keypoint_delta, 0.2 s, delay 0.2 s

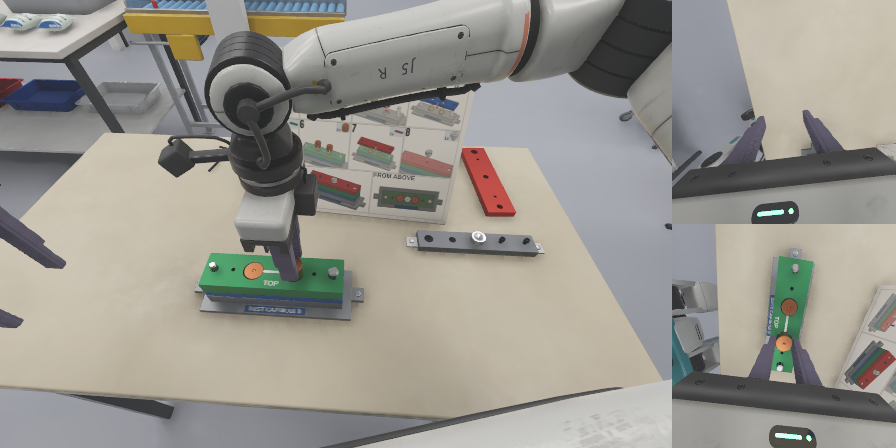R -66 367 228, 0 100 0, 6 0 100, 30. L -389 336 169, 0 100 0, 6 0 100, 70. Base. Camera 467, 0 77 63, 100 0 0

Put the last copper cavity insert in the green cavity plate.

R500509500502500529498499470 B500500500
